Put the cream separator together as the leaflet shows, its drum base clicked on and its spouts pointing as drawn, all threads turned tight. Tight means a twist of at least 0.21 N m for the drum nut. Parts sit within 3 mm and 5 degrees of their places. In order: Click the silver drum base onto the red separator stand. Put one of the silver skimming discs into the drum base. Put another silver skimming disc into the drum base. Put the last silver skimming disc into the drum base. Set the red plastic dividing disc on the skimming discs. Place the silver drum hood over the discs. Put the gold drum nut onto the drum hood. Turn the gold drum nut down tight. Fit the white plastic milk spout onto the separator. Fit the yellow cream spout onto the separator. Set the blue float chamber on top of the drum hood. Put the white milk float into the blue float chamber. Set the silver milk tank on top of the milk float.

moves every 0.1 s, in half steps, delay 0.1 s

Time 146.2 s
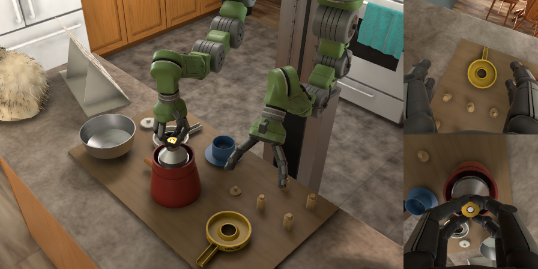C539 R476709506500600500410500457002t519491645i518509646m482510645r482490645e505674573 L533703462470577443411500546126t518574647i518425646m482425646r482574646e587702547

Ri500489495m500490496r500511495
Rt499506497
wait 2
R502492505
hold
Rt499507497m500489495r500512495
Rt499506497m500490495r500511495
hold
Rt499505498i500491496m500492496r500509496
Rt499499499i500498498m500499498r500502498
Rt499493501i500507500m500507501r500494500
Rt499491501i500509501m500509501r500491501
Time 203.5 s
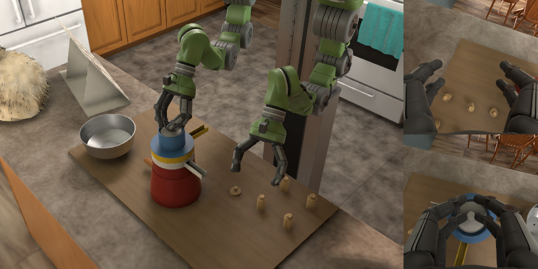C539 R474693504470580448414500551010t519487647i518513647m482514647r482486647e517687596 L533703462470577443411500546095t519556646i518445647m482444647r482556646e587701548

R501506503
R501504503t500495500i500506500m500498497r500503498
Rt500494500m500499497r500502498
Rm500500498r500501498
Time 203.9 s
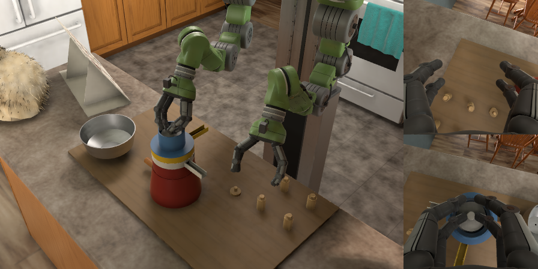C539 R474695504470580448414500551014t519485647i518515647m482514646r482486646e517688596 L533703462470577443411500546095t519556646i518445647m482444647r482556646e587701548

Rm500500499r500500498
Rm500501500r500499499
Rr500498500
Rm500501500r500498500
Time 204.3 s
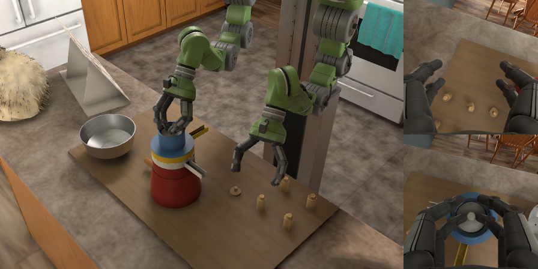C539 R474695504470580448414500551022t519481647i518519647m482516645r482485645e517688596 L533703462470577443411500546095t519556646i518445647m482444647r482556646e587701548

Rm500502501r500497501
Rm500503502
Rr500498502
hold
R500492504
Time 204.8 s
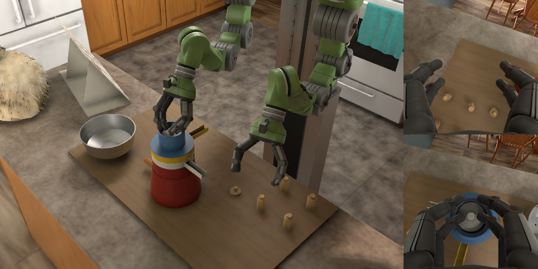C539 R474695504470580448414500551022t519481647i518519647m482519647r482482646e517688596 L533703462470577443411500546095t519556646i518445647m482444647r482556646e587701548

R500480504
R497466510498502499500
R491456520498506499500
R476462539498512499500t500498500i500502500m500502500r500497500
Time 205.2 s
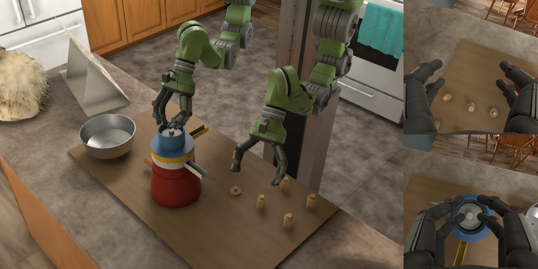C539 R474690505469580448415501552022t519481647i518519647m482519647r482482647e516686596 L533703462470577443411500546095t519556646i518445647m482444647r482556646e587701548

R456482565498518496500
R444502586498522495500i500502500
R439514592498526496500
R437522591498526496500
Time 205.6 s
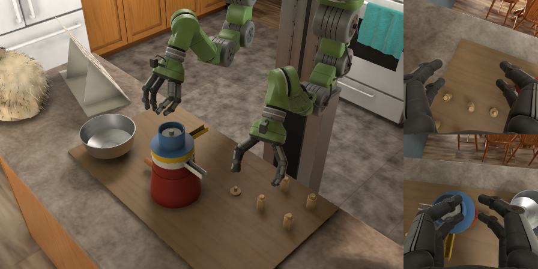C539 R464687520464580451423504563025t519479647i518520647m482521647r482479647e514686601 L533703462470577443411499546095t519556646i518445647m482444647r482556646e587701548

R440526590498526496500
R440528590496526495500
R439532587495526497500
R440536586497526498500
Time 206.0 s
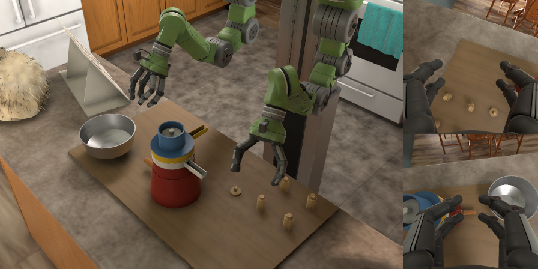C539 R450693539458579456437509577026t519479647i518521647m482521647r482479647e513692612 L533703462470577443411500546095t519556646i518445647m482444647r482556646e587701548

R440536586497526498500
R441538584494526499500
R441542584494526499500
R442546582494524499500
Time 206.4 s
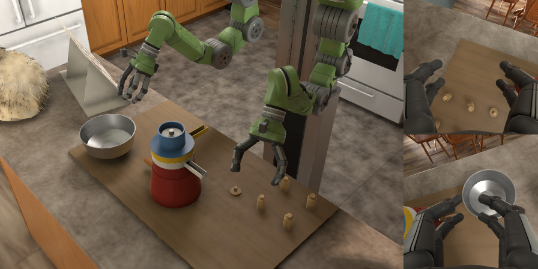C539 R434703560451578462455515588026t519479647i518521647m482521647r482479647e513700623 L533703462470577443411500546095t519556646i518445647m482444647r482556646e587701548

R441548579493524501500
R444552574493524501500
R447556569493524501500
R451556557493522501500
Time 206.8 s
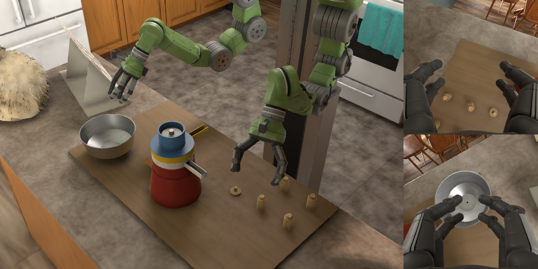C539 R421714576445577467471520594026t519479647i518521647m482521647r482479647e513706629 L533702462470577443411500546095t519556646i518445647m482444647r482556646e587701548

R462552543495518502500
R475546525496514502500
R485536510
R495522502
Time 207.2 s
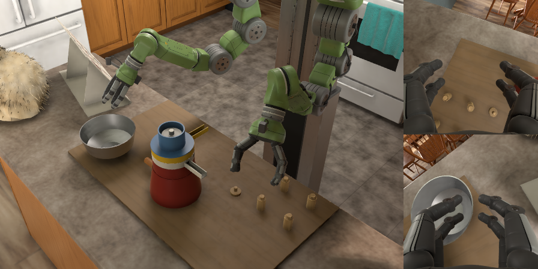C539 R414725582441575470481523595026t519479647i518521647m482521647r482479647e514710631 L533702462470577443411500546095t519556646i518445647m482444647r482556646e587701548

R500508500
hold
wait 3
R503498499
hold
